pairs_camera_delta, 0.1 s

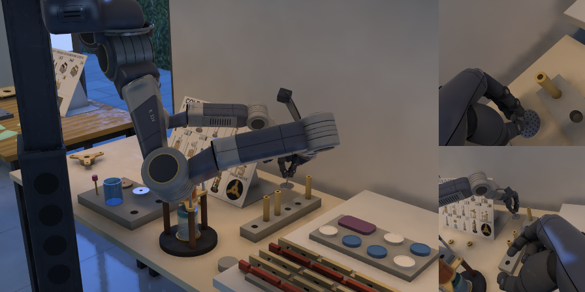R 123 23 1233, -61 46 65, 58 -29 76, 13, tips 15 27 124, 16 67 125, 6 43 74, -10 40 66, -21 39 59. L 215 85 1678, 2 94 35, -80 23 -56, 3, tips 15 -36 124, 24 -53 126, 7 -57 125, -10 -41 57, -21 -41 52. Base. Camera 772, -2 -94 -35

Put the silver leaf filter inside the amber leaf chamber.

R: position x=+0 y=+0 z=+0 rotation rx=+0.0 ry=+0.0 rz=-0.1 thumb thumb_x=+0 thumb_y=+0 thumb_z=+0 index index_x=+0 index_y=-1 index_z=+0 middle middle_x=+0 middle_y=+0 middle_z=+0 ring ring_x=+0 ring_y=+0 ring_z=+0 little little_x=+0 little_y=+0 little_z=+0 | L: position x=-1 y=-52 z=-20 rotation rx=+0.0 ry=-0.1 rz=+0.2 grip=-3 thumb thumb_x=+2 thumb_y=-11 thumb_z=-3 index index_x=-1 index_y=+6 index_z=-2 middle middle_x=-1 middle_y=+6 middle_z=-3 ring ring_x=-1 ring_y=-1 ring_z=-1 little little_x=+0 little_y=-1 little_z=-2 | base forward=+0 left=+0 turn_left=+0.0
